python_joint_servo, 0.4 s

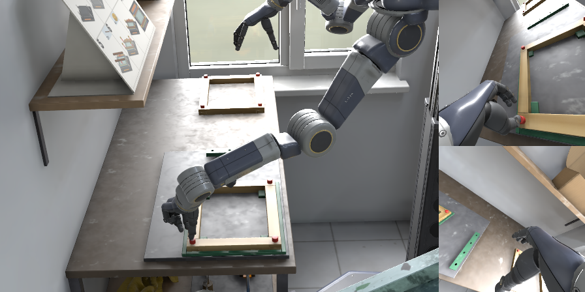R joints 64 54 -68 125 42 -98 37, 430 -232 338, 0 0 -100, 100 0 0, 96, tips 15 -12 123, 21 106 124, 4 106 125, -13 107 122, -28 104 102. L joints 28 47 3 28 35 -75 -95, 571 347 61, 0 1 -100, -56 83 1, 27, tips 16 -27 124, 24 -68 125, 6 -68 125, -10 -40 66, -22 -39 59. Torso joints 725. Base. Camera 285 1625 1049, 13 -86 -50, -99 -12 -5
right.servo_j([1.114, 0.941, -1.182, 2.187, 0.728, -1.711, 0.638])
right.gripper.move(0.096)
right.move_thumb(0.015, -0.012, 0.123)
right.move_index(0.021, 0.106, 0.124)
right.move_middle(0.004, 0.106, 0.125)
right.move_ring(-0.013, 0.107, 0.122)
right.move_little(-0.028, 0.104, 0.102)
left.servo_j([0.481, 0.823, 0.052, 0.486, 0.618, -1.304, -1.660])
left.gripper.move(0.027)
left.move_thumb(0.016, -0.027, 0.124)
left.move_index(0.024, -0.068, 0.125)
left.move_middle(0.006, -0.068, 0.125)
left.move_ring(-0.010, -0.040, 0.066)
left.move_little(-0.022, -0.039, 0.059)
torso.move(0.725)
base.move(0.000, 0.000, 0.000)

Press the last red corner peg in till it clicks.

right.servo_j([1.119, 0.942, -1.178, 2.198, 0.732, -1.717, 0.640])
left.servo_j([0.497, 0.756, 0.053, 0.785, 0.612, -1.512, -1.543])
left.gripper.move(0.069)
left.move_thumb(0.015, -0.004, 0.124)
left.move_index(0.024, -0.086, 0.125)
left.move_middle(0.006, -0.086, 0.125)
left.move_little(-0.022, -0.040, 0.059)
